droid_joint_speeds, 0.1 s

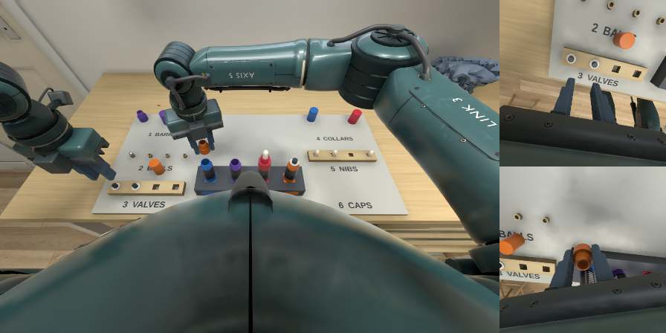R joints 88 -6 -95 78 -91 85 -116, 408 119 93, 0 0 -100, 35 -94 0, 28. L joints 80 85 -81 135 88 -89 50, 308 321 124, 1 0 -100, 1 -100 0, 26. Torso joints 366. Base. Head 0 57. Camera 99 0 480, 54 0 -84, 0 -100 0

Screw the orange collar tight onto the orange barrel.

[0.35, 0.28, 0.29, 0.41, 0.26, 0.30, -0.03, 1.00, 0.00, 0.01, 0.00, 0.00, 0.00, 0.00, 0.00, 0.76, 0.000, 0.000, 0.000, 0.00, 0.00, 0.00]
